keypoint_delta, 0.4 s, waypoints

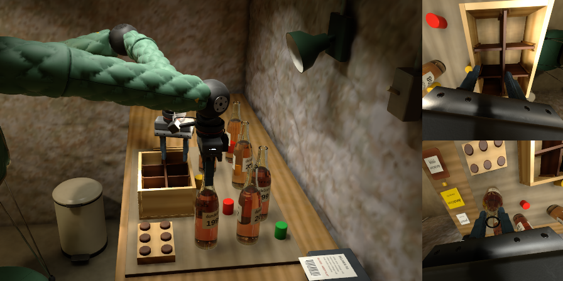R 6 536 904, -1 100 0, -14 0 99, 27. L -96 603 1140, 0 100 0, -99 0 13, 55. Camera 756, 1 43 90, 100 -3 0

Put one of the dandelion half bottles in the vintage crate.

R462399563497500527505501473 L586447528510500531487501468
